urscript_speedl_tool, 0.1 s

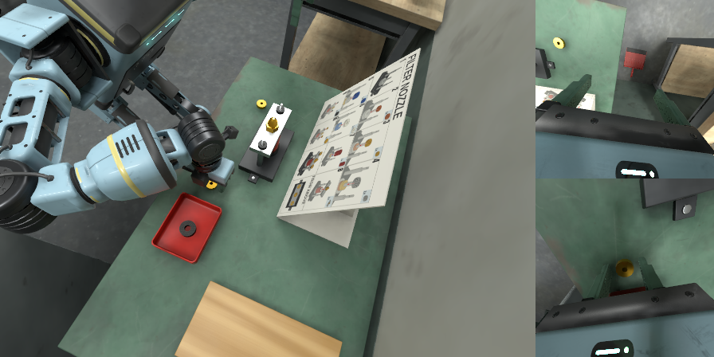R -80 635 286, 0 100 0, 92 0 -39, 48. L 145 454 743, 0 100 0, 43 0 90, 110. Base. Camera 650, 9 90 43, 99 -10 0

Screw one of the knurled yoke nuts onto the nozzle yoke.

speedl(in_tool([0.000, 0.000, 0.000, 0.00, 0.00, 0.00]), a=5) # right
rq_move(202) # right
speedl(in_tool([0.000, 0.000, 0.000, 0.00, 0.00, 0.00]), a=5) # left
rq_move(0) # left
set_base([0.000, 0.000, 0.00])
